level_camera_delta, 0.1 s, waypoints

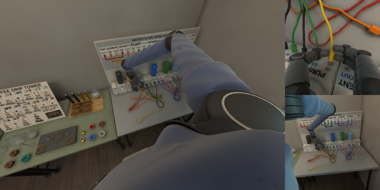R -42 850 756, 29 95 12, -89 31 -35, 7, tips 0 -18 159, 15 9 161, -15 14 161. Base. Head -34 52. Camera 905, 0 79 62, 100 0 0

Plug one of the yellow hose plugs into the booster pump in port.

R498500505500500500493t500512493i500491495m500490495 B500500500 E502500
